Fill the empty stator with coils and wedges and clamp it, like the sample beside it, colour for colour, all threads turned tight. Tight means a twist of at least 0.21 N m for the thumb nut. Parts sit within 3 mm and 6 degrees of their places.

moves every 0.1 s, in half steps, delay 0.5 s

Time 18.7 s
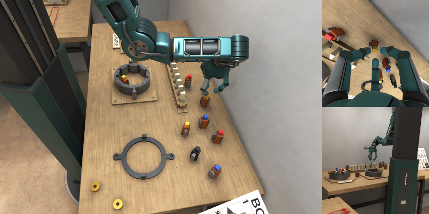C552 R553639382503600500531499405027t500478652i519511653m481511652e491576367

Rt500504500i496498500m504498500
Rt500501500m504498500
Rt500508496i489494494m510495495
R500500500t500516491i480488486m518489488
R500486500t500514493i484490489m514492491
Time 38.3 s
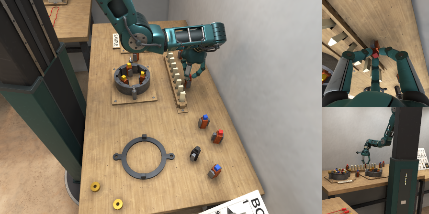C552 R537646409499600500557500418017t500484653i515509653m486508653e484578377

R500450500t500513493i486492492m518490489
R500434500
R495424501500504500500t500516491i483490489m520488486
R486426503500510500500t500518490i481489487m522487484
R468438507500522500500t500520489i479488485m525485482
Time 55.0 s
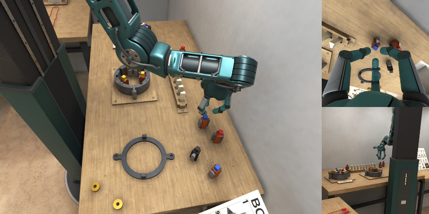C552 R547635355500600500517500402027t500478652i519511652m481511652e487577358

R499526497500498500500
R500534496
R499536497
R499536497t500502500i498499500m502499500
R498528499499500502500t500504500i496498500m504498500
R500518500t500504500
R502508501t500504500i496498500m504498500
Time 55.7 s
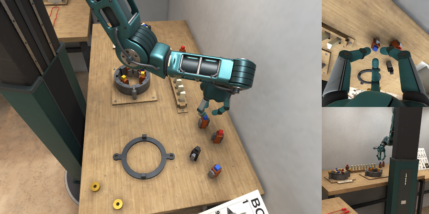C552 R547639355500600500518500402027t500478652i519511652m481511652e488577358

Rt500504500i496498500m504498500
Rt500504500i496498500m504498500
Rt500504498i494497497m507496497
R500498500t500511494i487492492m514492491
R500486500t500512493i485491490m516490489
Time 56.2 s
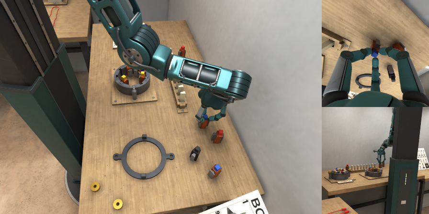C552 R547646355499600500518500402020t500482652i516509652m484509652e489576357

R500470500t500513493i484491490m517490489
R500448500501502498500t500514493i483490489m518489488
R500430500501504498500t500515492i482489488m519489487
R502424501499518497500t500517490i479487485m522487484
R504426505500530496500t500519489i476486483m525485482
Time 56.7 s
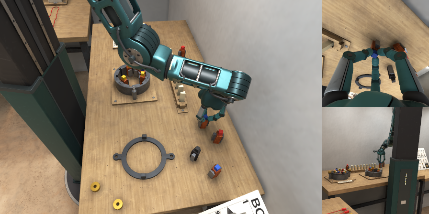C552 R547646355499600500518500402012t500485652i512507651m488507652e489576357

R513440513500516488500t500521487i474485480m527484479
R524458519497492477500t500521487i473484479m528484478
R531478530492462467500
R538492537486442461500t500522487i472484478m529483477
R541498536476428458500t500522486i471483477m530483476
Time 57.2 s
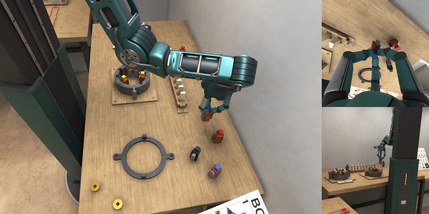C552 R548632355501600500513500401011t500486651i512507651m488507651e486577358

R539498528469424458500
R520494517463426461500
R500490507457426463500
R487488506453424469500i471483476m531482474
R487488511450422475500
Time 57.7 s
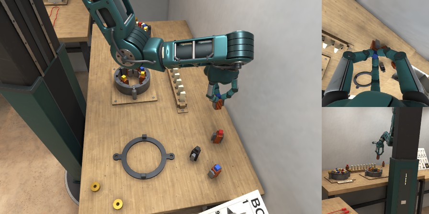C552 R556623362528596497533488406011t500487651i512507651m488507651e483579362

R489490519449420484500
R491492527447420491500
R494494536447418499500
R496496542449418504500
R498498550452420511500
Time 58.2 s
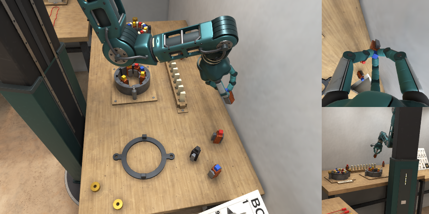C552 R559620365560580495572444459010t500487650i512507651m488507651e473582367

R499500560453420516500
R500504570456422523500t500522486i470483475
R499508576457422528500
R485508580461420530500m532482473
R461506577463420531500i470483476m532482473
